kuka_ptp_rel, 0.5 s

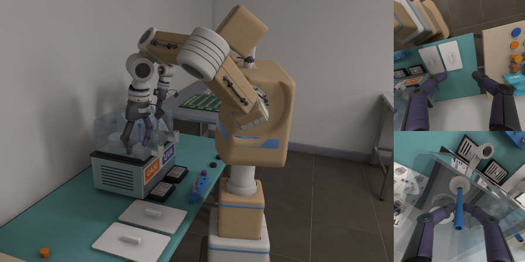R joints 122 50 -125 105 -65 8 39, 433 -352 335, 21 5 -98, -26 96 0, 10, tips 0 -14 146, 0 13 146. L joints 150 45 -128 115 -77 36 37, 348 330 474, 8 -4 -100, 42 91 0, 48, tips 0 33 146, 0 -32 146. Torso joints 589. Base. Camera 106 1172 868, 7 -93 -37, -100 -9 3

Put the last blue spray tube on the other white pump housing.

R: PTP_REL {A1 -1.52, A2 0.12, A3 -0.21, A4 -0.15, A5 1.06, A6 -1.22, A7 -0.25}
R: GRIP(0.0)
L: GRIP(48.7)
